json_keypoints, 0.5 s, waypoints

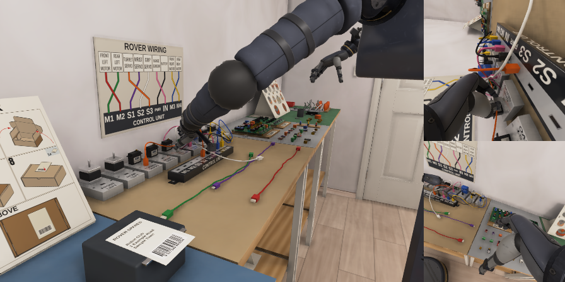R 465 -276 289, -13 31 -94, 92 39 0, 96, tips 15 -12 123, 21 106 124, 4 106 125, -13 107 122, -28 104 102. L 597 367 52, 68 30 -67, -48 87 -10, 0, tips 16 -36 124, 16 -57 126, 6 -45 64, -11 -43 56, -22 -42 51. Base. Camera -299 825 335, 80 -54 -25, -55 -83 2
{"right": {"points": [480.9, -313.7, 402.3, 411.8, -298.6, 289.3, 518.6, -253.2, 289.6], "thumb": [15.0, -12.1, 123.1], "index": [21.1, 105.7, 124.2], "middle": [4.0, 106.3, 125.3], "ring": [-12.5, 106.7, 121.6], "little": [-28.1, 104.4, 102.2]}, "left": {"points": [515.7, 331.5, 132.8, 592.2, 376.0, 51.1, 601.8, 358.6, 53.1], "thumb": [15.5, -35.8, 123.8], "index": [15.9, -56.8, 125.8], "middle": [6.3, -44.9, 63.7], "ring": [-10.6, -43.0, 56.1], "little": [-22.1, -42.0, 51.1]}, "base": [0.0, 0.0, 0.000]}

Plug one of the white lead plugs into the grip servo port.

{"right": {"points": [481.2, -313.1, 402.0, 412.1, -298.0, 289.0, 518.8, -252.6, 289.3], "ring": [-12.6, 106.7, 121.6]}, "left": {"points": [515.2, 333.5, 128.7, 591.3, 378.0, 46.7, 601.0, 360.6, 48.6], "thumb": [20.7, -69.2, 106.5], "index": [23.9, -21.8, 105.8], "middle": [6.8, -44.9, 62.8], "ring": [-10.3, -43.0, 56.4], "little": [-21.3, -41.2, 51.2]}, "base": [0.1, 0.1, 0.001]}
